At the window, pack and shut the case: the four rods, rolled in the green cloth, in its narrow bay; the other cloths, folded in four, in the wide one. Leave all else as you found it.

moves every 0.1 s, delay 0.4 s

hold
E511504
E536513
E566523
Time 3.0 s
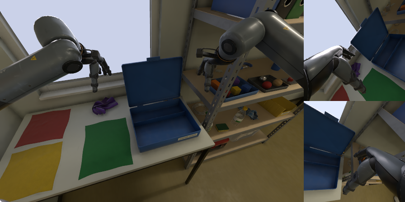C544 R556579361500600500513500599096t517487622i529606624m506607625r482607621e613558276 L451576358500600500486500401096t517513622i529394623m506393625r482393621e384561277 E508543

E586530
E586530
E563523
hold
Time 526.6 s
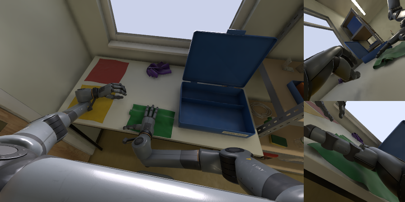C557 R495680325508593537520462590096t624501532i533643596m506653601r478645596e568614262 L459657364580559513442581489024t517474624i525433625m506433625r486433621e417603287 E510556

R499500496
R499500495
R499501495
R499501495
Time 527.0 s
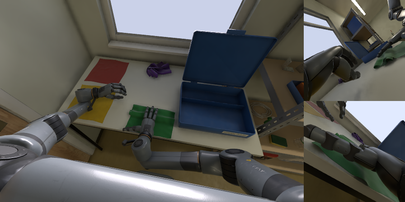C557 R495680323508593537520462590096t624501532i533643595m506653601r478645596e569615261 L459657364580559513442581489024t517474624i525433625m506433625r486433621e417603287 E510556

R499501496
R499501497
R500501498e501499503
R500501498
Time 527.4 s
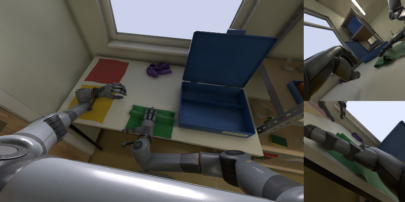C557 R495680321508593537520462590096t624501532i533643596m506654600r478645596e568615260 L459657364580559513442581489024t517474624i525433625m506433625r486433621e417603287 E510556

hold
R500500500
hold
hold
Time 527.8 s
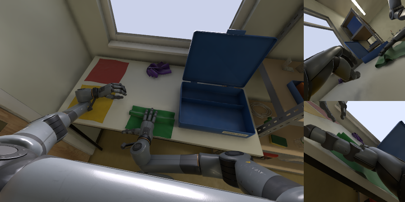C557 R494680320508593537520462590096t624501532i533643596m506655599r478645596e568615261 L459657364580559513442581489024t517474624i525433625m506433625r486433621e417603287 E510556

hold
hold
R500498500
R500495500
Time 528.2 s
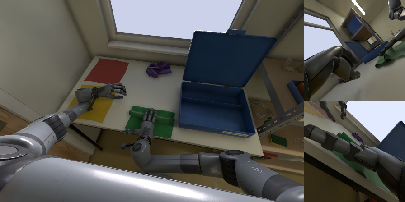C557 R494680320508593537520462590096t624501532i533643596m506655599r478645596e569615261 L459657364580559513442581489024t517474624i525433625m506433625r486433621e416603287 E510556

R500491500
R499488498500499500500
R498489493
R497492490
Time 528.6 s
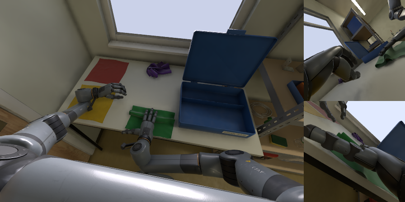C557 R494680320508593537520462590096t624501532i533643596m506655600r478645596e569615261 L459657364580559513442581489024t517474624i525433625m506433625r486433621e416603287 E510556

R498496492
hold
hold
R499500497
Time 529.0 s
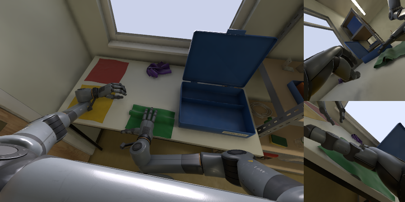C557 R494675318508593537519462591096t624501532i533643596m506653601r478644597e570615261 L459657364580559513442581489024t517474624i525433625m506433625r486433621e416603287 E510556

R498499492
R498499487
R497500483
R497501480
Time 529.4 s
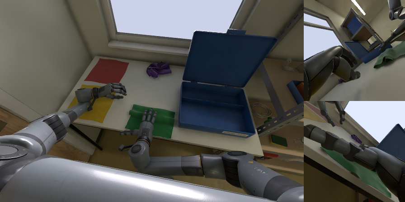C557 R493674316508593537519462591096t624501532i533643596m506653601r478644597e570615260 L459657364580559513442581489024t517474624i525433625m506433625r486433621e416603287 E510556

R496503478
R496507478
R496510480e495504493
R497513484e494503495
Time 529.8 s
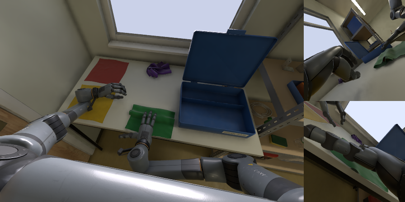C557 R493674311508593537519462591096t624501532i533643596m506653601r478644597e570616258 L459657364580559513442581489024t517474624i525433625m506433625r486433621e416603287 E510556

R498514489e495503495
R499512493e496502496
R500509496
R500505498
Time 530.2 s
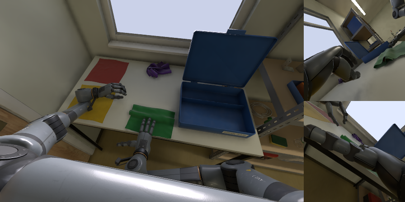C557 R491676303508593537520462591096t624501532i533643596m506653601r478644597e569618254 L459657364580559513442581489024t517474624i525433625m506433625r486433621e416603287 E510556

hold
hold
hold
R500501500
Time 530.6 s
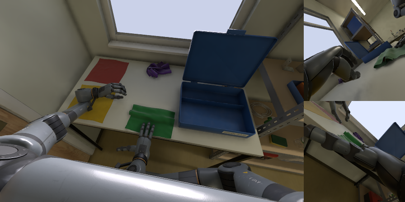C557 R490682299508593537519462591096t624501532i533643596m506653601r478644597e567619252 L459657364580559513442581489024t517474624i525433625m506433625r486433621e416603287 E510556

hold
R500501500
R500502500
R500502499500501500500
R500502499
R500502500
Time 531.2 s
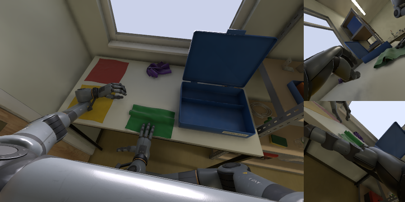C557 R490682299508593537519462591096t624501532i533643596m506653601r478644597e567619252 L459657364580559513442581489024t517474624i525433625m506433625r486433621e416603287 E510556

R500502500
R500500500
hold
hold
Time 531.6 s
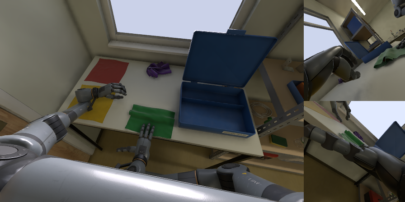C557 R490683298508593537520462590096t624501532i533643596m506654601r478644597e566620251 L459657364580559513442581489024t517474624i525433625m506433625r486433621e416603287 E510556

hold
hold
hold
hold
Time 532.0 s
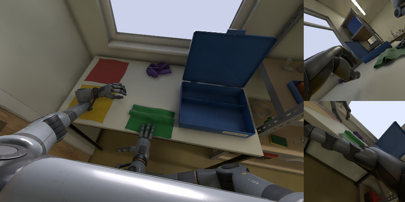C557 R490683298508593537520462590096t624501532i533643596m506654601r478644597e566620251 L459657364580559513442581489024t517474624i525433625m506433625r486433621e416603287 E510556

R501501499499499500500
R500501498
R500501497
R499501496
R499501495
R499501495
R500501495
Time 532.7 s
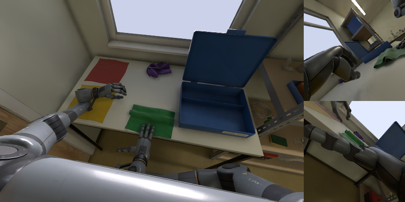C557 R490683298508593537519463591096t624501532i533643596m506654600r478645597e567619251 L459657364580559513442581489024t517474624i525433625m506433625r486433621e416603287 E510556

R500501496
R499501496
R499501497
hold
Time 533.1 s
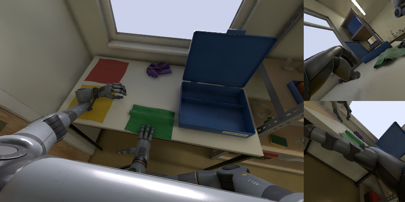C557 R490683296508593537519462591096t624501532i533643596m506654600r478645597e566620250 L459657364580559513442581489024t517474624i525433625m506433625r486433621e417603287 E510556

R500501499
hold
hold
hold
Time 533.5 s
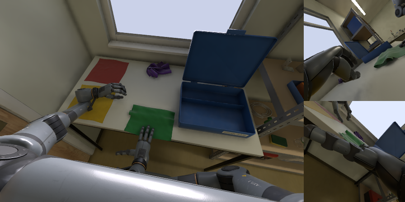C557 R489683295508593537519462591096t624501532i533643595m506654600r478645597e566620250 L459657364580559513442581489024t517474624i525433625m506433625r486433621e416603287 E510556

hold
hold
hold
R500495500
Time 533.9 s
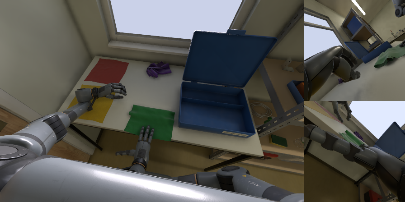C557 R489683294508593537519462591096t624501532i533643595m506654600r478645597e566620250 L459657364580559513442581489024t517474624i525433625m506433625r486433621e416603287 E510556

R500489500
R501481502
R504476504499500501500
R506479506e512495507
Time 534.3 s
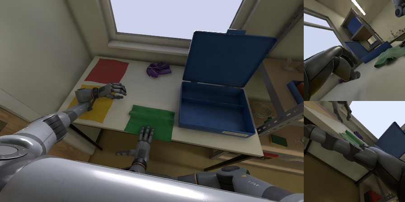C557 R489683294508593537519462591096t624501532i533643595m506654600r478645597e566620250 L459657364580559513442581489024t517474624i525433625m506433625r486433621e416603287 E510556

R505490505499500500500
R502498502
hold
hold
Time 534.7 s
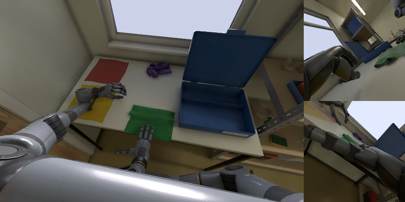C557 R490676295507593536520464591096t624501532i533643596m506653601r478644597e569619250 L459657364580559513442581489024t517474624i525433625m506433625r486433621e417603287 E510556

R500500500t499497508i500497503m500499501
Rt487487537i499489512m500492508r500497504
Rt464482562i497477520m500476517r501486512
Rt436483570i496468522m500462520r503476519
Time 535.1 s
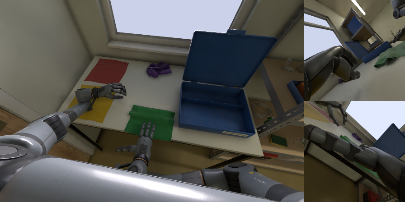C557 R491674296507594535520465591096t624501532i533643596m506653601r478644597e571619252 L459657364580559513442581489024t517474624i525433625m506433625r486433621e417603287 E510556

Rt411497555i497475515m500465514r503475517
Rt425505531i498485508m500477507r502476512
hold
Rm500495501r501491503
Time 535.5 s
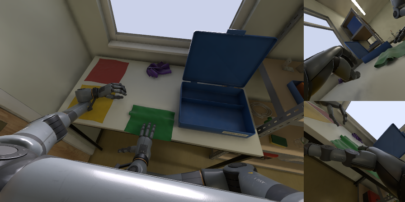C557 R491674296507594535520465591096t612489566i532633607m506644610r479641602e571619252 L459657364580559513442581489024t517474624i525433625m506433625r486433621e417603287 E510556

Rm500495501
Ri500498501m500495501
hold
Rm500495501
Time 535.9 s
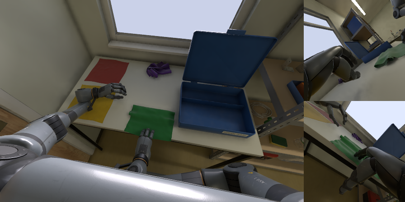C557 R491674296507593535519464591096t526485621i529609622m506611624r481613619e571619252 L459657364580559513442581489024t517474624i525433625m506433625r486433621e417603287 E510556

hold
Rm500495501
hold
hold
Rm500495501
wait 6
Rm500495502
hold
hold
hold
hold
Rm500495501
Ri500501500
hold
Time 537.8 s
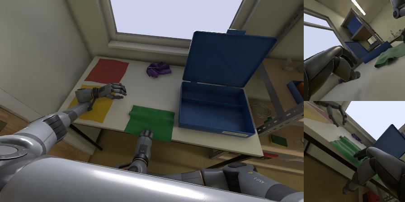C557 R491673297508593536519463591096t517487622i529605624m506607625r482607621e571619252 L459657364580559513442581489024t517474624i525433625m506433625r486433621e417603287 E510556

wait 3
R500499500t500509502i500497501m500495500r500497500 L500499500500498501500t500502500i500497500m500497500r500498500
R500494500t500515502i499491501m500491500r501491500 L500496499500496503500t500506500i501494500m500494500r499494500
R500488500t500517502i499488501m500489500r501488500 L500493498499493505500m500494500
R500483499t500512500i499489500m500489500r501488500 L501491496499491507500
R500480499t500510499i499491499m500489499r501488500 L501490495498489508500
R501478501t500510500i499490500m500489500r501488500 L502491495497487509500
R502477504t499513500i499489500m500488500r501488500e505496507 L502493495497487509500
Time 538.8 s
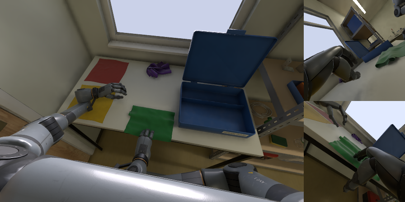C557 R491672296507593535519464591091t517494623i529601625m506602625r482604621e571618252 L459657364578560515441580488028t517476624i526431625m506431625r485431621e412603284 E510556

R505479506499500500500t499506500i499488500m500488500r501488500 L503495494497487509500
R509484510497499501500t500503500i499489500m500488500r501489500 L504496493496487509500
R514489514495499501500t500502500i500495500m500495500r500495500 L504496492495487509500
R517492516495500501500i500497500m500496500r500496500 L505497492495488509500
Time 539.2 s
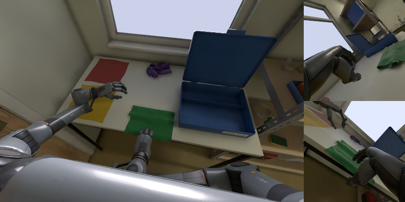C557 R491664297507594535519465591062t517510623i527587625m506588624r484588621e573618252 L459653363567570525435571475036t517480624i526427625m506427625r485427621e400600271 E510556

R517494517495500501500t500503500 L506497492494488508500
R517495517495499501500t500501500i500498500m500499500e518491506 L506497491494488508500
R517496517495499501500t501507499i500495499m500497499e518490506 L506497491494487508500
R518497517495499501500t500502500i500499500m500499500e517490504 L507498491493487508500
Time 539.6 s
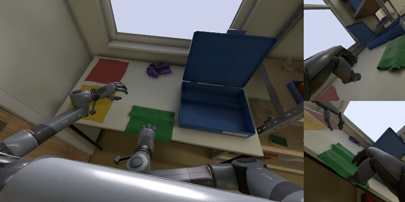C557 R495657300506595531519469593041t517516624i526574625m506575625r485575621e578616255 L460652360551580531432560458036t517480624i526427625m506427625r485427621e392596261 E510556

R518497517495499501500i500501500 L507498492493488507500
R518497517495500501500 L507499491493488507500
R518498517495500501500 L507499491492487506500
R518499517495500500500 L507499491491487505500
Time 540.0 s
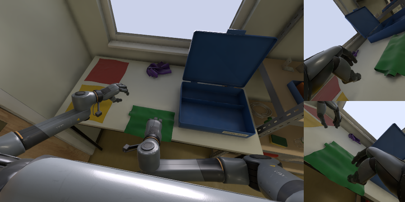C557 R503655307504597523518477595037t517519624i526572625m506573625r485573621e585612257 L462651356534589531435547440036t517480624i526427625m506427625r485427621e387589258 E510556

R518500517495500500500 L507501491491487505500
R517501517495500501500e512489505 L507502490491487505500
R517502516495500500500 L507503490491487504500
R517503516495500500500 L508504490492487504500
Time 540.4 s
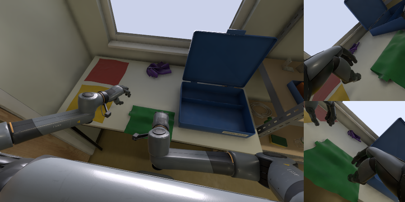C557 R510654314503599515518484597035t517521624i526573625m506573625r485573621e592608257 L465651352520594526444533424036t517480624i526427625m506427625r485427621e383578265 E510556

R518504517495500500500 L509505489492487504500
R517506517496500499500 L510507489491487504500
R516508515496500499500 L510509490491487504500e511513513
R510512510 L510513492493490503500
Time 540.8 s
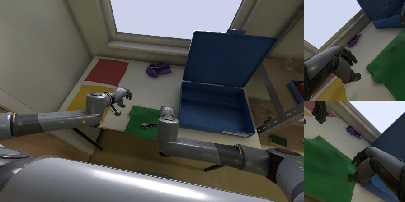C557 R517654321502600509518491598035t517521624i526573625m506573625r485573621e596604259 L467651348511598517457520412036t517480624i526427625m506427625r485427621e384573273 E510556

R505515505498500500500 L508516495496494502500
R501513501 L505516496498497501500
R500508499 L502512498
R500505499 L501507500
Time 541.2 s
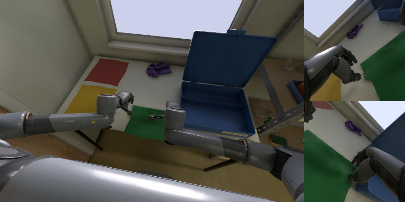C557 R525657328503600500518499598035t517521624i526573625m506573625r485573621e599601260 L471655343502600504477504403036t517480624i526427625m506427625r485427621e388578277 E510556

hold
hold
hold
R500499500501499500500 L500500499500499500500
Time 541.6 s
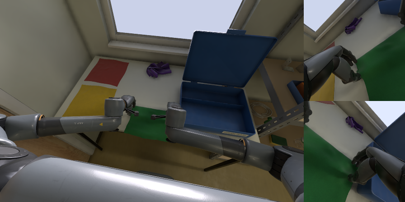C557 R526662329503600499518501598035t517521624i526573625m506573625r485573621e599602260 L473661341500600500482500402036t517480624i526427625m506427625r485427621e391584279 E510556

R500499499501498500500 L500500499500498500500
R500500498500497499500 L500500499500497500500
R501501499500495499500 L500500499500495500500
R501501499500494500500 L501501499500494500500
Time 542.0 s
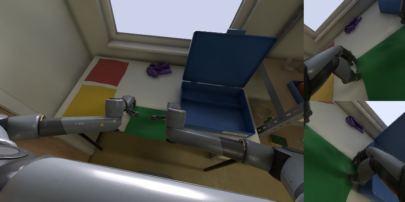C557 R526663329503600499518501598035t517521624i526573625m506573625r485573621e598602260 L473662341500600500483500402036t517480624i526427625m506427625r485427621e391584279 E510556

R501501498500494500500e507493500 L501502499501494500500
R501504498500494500500 L500505499501494500500
R500507499501495500500 L500507499500496500500
R500508500 L500508499
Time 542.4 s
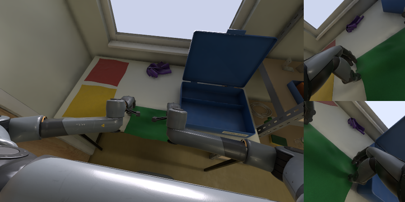C557 R527663329504600500512500599035t517521624i526573625m506573625r485573621e600601259 L473662341500600500489500401036t517480624i526427625m506427625r485427621e392586278 E510556

R500506500 L500507499500499500500
R500503500 L500504500
hold
hold
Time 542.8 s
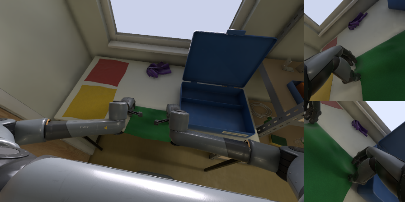C557 R527665328504600500504499600035t517521624i526573625m506573625r485573621e602600259 L473664340500600500495500400036t517480624i526427625m506427625r485427621e394589278 E510556

hold
R500501500 L500500500
R500502500 L500502500
R500503500 L500503500
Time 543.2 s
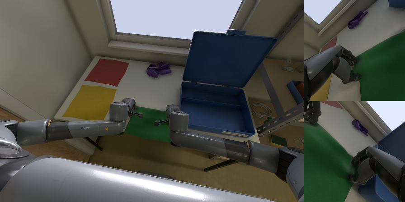C557 R527667328504600501504499600035t517521624i526573625m506573625r485573621e601600259 L473666340500600500496500400036t517480624i526427625m506427625r485427621e394590277 E510556

R500503500 L500503499
R500503499 L500503499
R500503499
R500503500 L500503500i500499500
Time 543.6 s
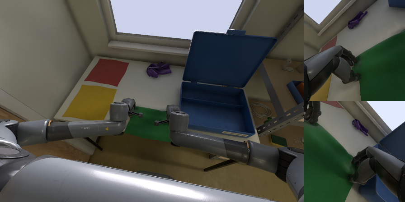C557 R527667328504600501504499600035t517521624i526573625m506573625r485573621e601600259 L473667340500600500496500400036t517480624i526427625m506427625r485427621e395590277 E510556

hold
hold
Rt500499500
hold
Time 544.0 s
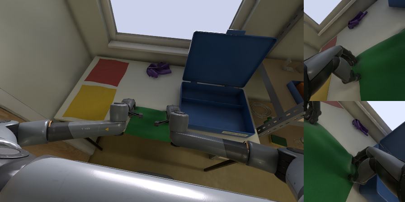C557 R527668329504600501504499600035t517521624i526573625m506573625r485573621e601601259 L473667341500600501496501400036t517480624i526427625m506427625r485427621e395591277 E510556

Lt500499500
hold
Rt501499500
Ri500499500m500499500r500499500 Lt500498500m500501500r500502500
Rt500504500i499495500m500495500r500495500 Lt500494500i500504500m500505500r501506500
